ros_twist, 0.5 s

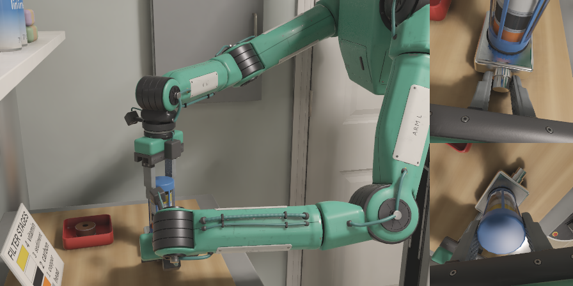R 598 217 999, 1 0 -100, -52 -85 0, 56. L 583 283 877, 16 -76 -62, -98 -22 1, 26. Camera 470 1197 1387, 1 -96 -28, -100 -1 -1

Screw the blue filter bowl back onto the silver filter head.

right_twist: {linear: {x: 0.000, y: 0.000, z: -0.001}, angular: {x: 0.01, y: -0.01, z: -0.95}}
right_gripper: {position: 0.046}
left_twist: {linear: {x: 0.000, y: 0.000, z: 0.000}, angular: {x: 0.00, y: 0.00, z: 0.00}}
left_gripper: {position: 0.000}
